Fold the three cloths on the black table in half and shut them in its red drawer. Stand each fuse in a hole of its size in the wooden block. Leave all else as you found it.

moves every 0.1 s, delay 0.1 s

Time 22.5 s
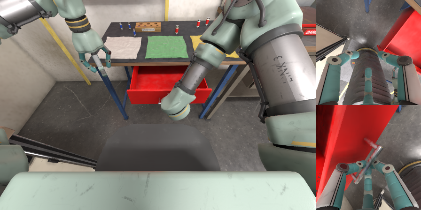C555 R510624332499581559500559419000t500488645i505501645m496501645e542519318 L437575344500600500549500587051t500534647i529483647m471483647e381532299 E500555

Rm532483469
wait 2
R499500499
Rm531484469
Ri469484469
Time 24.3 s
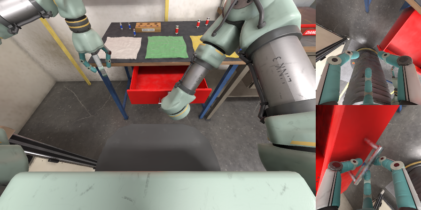C555 R511624333499581559501559419038t500472645i525510645m476510645e543519318 L437574344500600500549500587051t500534647i529483647m471483647e381532300 E500555

Rt500499501i501503501m499503501
Rt500502500i497500500
Rt500502500m503500500
Ri497500500
Rt500501500i498500500m502499500
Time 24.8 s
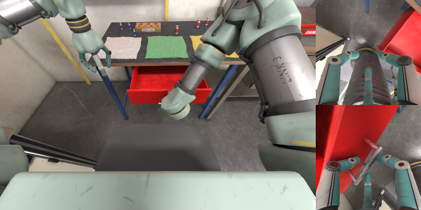C555 R511624333499581559501559419048t500469646i529514647m471515647e543519318 L437575344500600500549500587051t500534647i529483647m471483647e381532300 E500555

Ri498500500m502499500
hold
Ri499500500
Rt500501500i499500500m501500500
hold
Ri499500500m501500500
Ri499500500m501500500
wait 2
R498494492t500495500i504502500m496503500 L499501501
R498488485e514496499 L499501504
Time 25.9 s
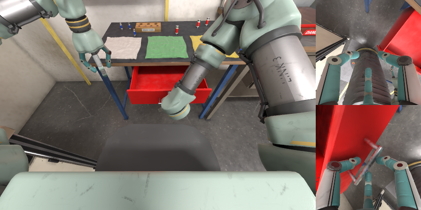C555 R511624333499581559501559419042t500471646i525515647m475514647e543519318 L437575344500600500549500587051t500534647i529483647m471483647e381532300 E500555

R498483479e517495499 L498501507500500499500
R499480478 L498502509
R499475483498499499500 L498502512
R499470490495497498500 L498503514
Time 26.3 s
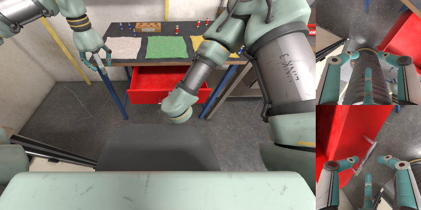C555 R510620328499581559501559419052t500466646i529516647m471517647e543517318 L437575346500600500549500587051t500534647i529483647m471483647e382532300 E500555

R498463497493496497500e537462481 L498502515
R498459501491494497500e540457475 L498502515
R497456503491494497500 L498502514
R496454503490494497500 L498502514
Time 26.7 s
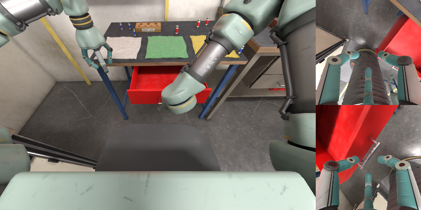C555 R510607326499585552506552415052t500466646i529517647m470517647e549506312 L437575352500600500549500587051t500534647i529483647m471483647e384531302 E500555

R495456504490494497500 L498502514
R495459505490494497500 L498502515
R495465505490494497500 L497502515
R495472506490493497500 L498502515
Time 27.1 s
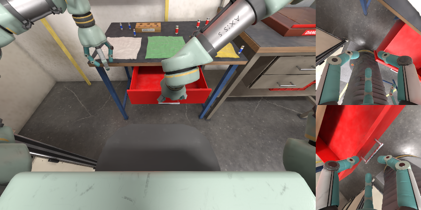C555 R510594327499590543514543411052t500466646i529517647m470517647e557494303 L436576357500600500549500587051t500534647i529483647m471483647e386531304 E500555

R494478508491493497500 L498502515
R494482511491493498500 L498502515
R494484515492493499500 L498503515
R494485519492493499500 L498503515
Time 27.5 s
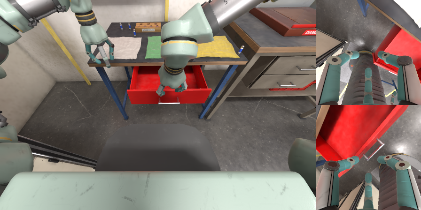C555 R508587329499594535521534408052t500466646i529517647m470517647e561490300 L436576361500600500549500587051t500534647i529483647m471483647e389531306 E500555

R494487523492492498500 L497503515
R493488527492492498500 L497502515
R492488531492492498500 L498502515
R491489534492493499500 L498502515
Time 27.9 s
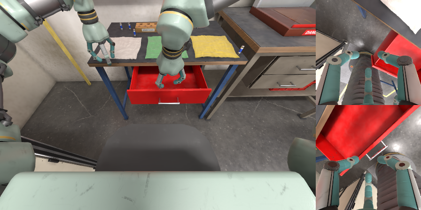C555 R506582337498597524530524408052t500466646i529517647m470517647e562492301 L435577367500600500549500587051t500534647i529483647m471483647e393531308 E500555

R491490537492493499500 L498502515
R491491540493493499500 L498502515
R490492544493492498500 L498502515
R490493547493492498500 L498502515
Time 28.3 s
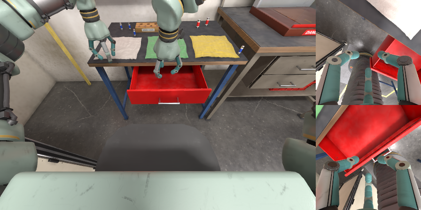C555 R504579349498599516537515408052t500466646i529517647m470517647e559497305 L435577372500600500549500587051t500534647i529483647m471483647e397531310 E500555

R489494550492492498500 L498502515
R489495551492493499500 L498502515
R489497550493493499500 L498502514
R490498546494494499500 L498502513
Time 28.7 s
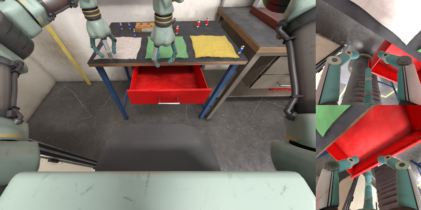C555 R501577364499600506545506411052t500466646i529517647m470517647e549504311 L435577377501600500549500587051t500534647i529483647m471483647e402530313 E500555

R491498539496494499500 L498502510
R492498531497495499500 L498502508
R494499520
hold
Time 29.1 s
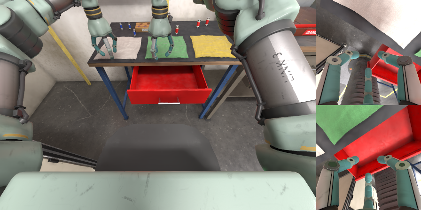C555 R498576376500600500550500413052t500466646i529517647m470517647e534516316 L435578381500600500549500587051t500534647i529483647m471483647e406530314 E500555

R498500503500500500500
hold
hold
R499500500
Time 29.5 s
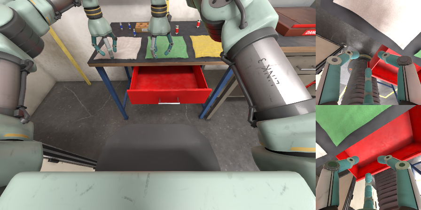C555 R498576378500600500550500414052t500466646i529517647m470517647e529520316 L435578381500600500549500587051t500534647i529483647m471483647e407530315 E500555

hold
hold
hold
B502501500
B508505500
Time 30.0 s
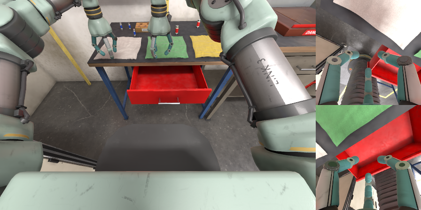C555 R498576378500600500550500414052t500466646i529517647m470517647e529520316 L435578381500600500549500587051t500534647i529483647m471483647e407530315 E500555

B516511500
B526517500
B534523501
B541527501
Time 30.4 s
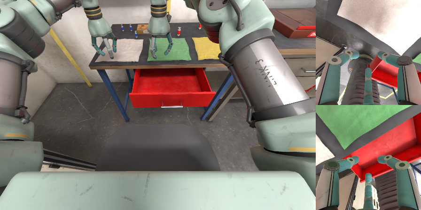C555 R502571382500600500550500413052t500466646i529517647m470517647e533516319 L438573385500600500550500587051t500534647i529483647m471483647e412526318 E500555

B546530500
B549532500
B549533501
B548532501
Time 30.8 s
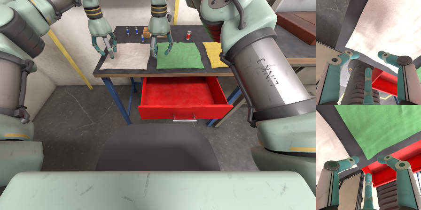C555 R496575386501600499551499414052t500466646i529517647m470517647e531517320 L433577388501600500549500587051t500534647i529483647m471483647e409528318 E500555

B546530501
B541527500
B535523500
R500502493 B527518500
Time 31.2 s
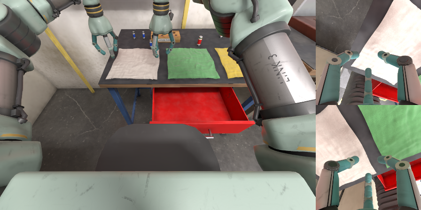C556 R503573382500600500550500414052t500466646i529517647m470517647e538514317 L440575384500600500550500587051t500534647i529483647m471483647e412526315 E500555

B519512501
R502500491 L500499494500500500500 B509507500
R505499490 L503497492
R506499489
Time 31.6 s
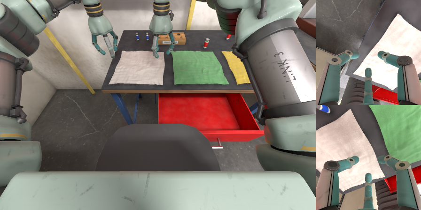C556 R503575377500600499550499414052t500466646i529517647m470517647e541513312 L440577380501600499550500587051t500534647i529483647m471483647e412527311 E500555

R504501490500500500500 L502499493
hold
hold
hold
